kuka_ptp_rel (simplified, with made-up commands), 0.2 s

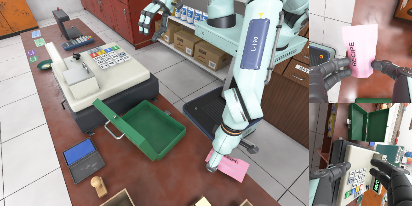R joints -65 28 -50 126 -10 -5 15, 618 -50 294, 68 20 -70, 68 19 71, 54, tips 0 -39 177, 15 37 178, -15 37 178. L joints -5 58 -48 82 15 53 146, 640 455 30, 1 0 -100, 93 36 1, 50, tips 0 39 164, 15 -34 161, -15 -34 160. Torso joints 542. Camera 957 610 625, -31 -62 -72, -86 50 -5

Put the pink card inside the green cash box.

R: PTP_REL {A1 -0.08, A2 -0.04, A3 -0.07, A4 0.06, A5 0.01, A6 -0.03, A7 0.00}
R: GRIP(54.0)
L: PTP_REL {A1 -1.13, A2 -1.48, A3 -0.98, A4 0.34, A5 -1.15, A6 1.64, A7 -0.12}
L: GRIP(48.8)
L: SET_thumb({thumb_x 0.0, thumb_y 0.6, thumb_z -1.1})
